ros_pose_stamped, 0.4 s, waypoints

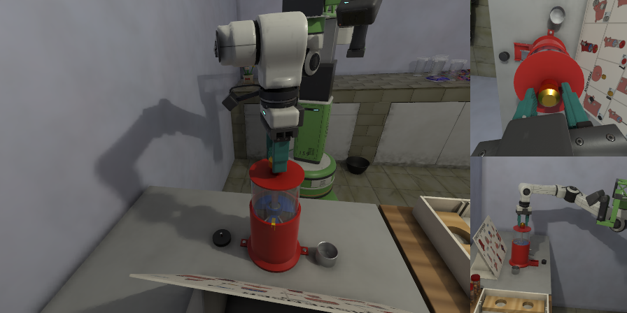R 932 101 294, 0 0 -100, 83 56 0, 41. Base. Camera 1300 225 536, -73 -45 -51, -48 87 -7
pose: {position: {x: 0.9321, y: 0.1014, z: 0.2935}, orientation: {x: -0.467, y: -0.884, z: 0.000, w: 0.001}}
gripper: {position: 0.0407}
base: {forward: 0.0000, left: 0.0000, turn_left: 0.000}

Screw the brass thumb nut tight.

pose: {position: {x: 0.9323, y: 0.1017, z: 0.2948}, orientation: {x: -0.029, y: -1.000, z: 0.001, w: 0.001}}
base: {forward: 0.0000, left: 0.0002, turn_left: 0.000}
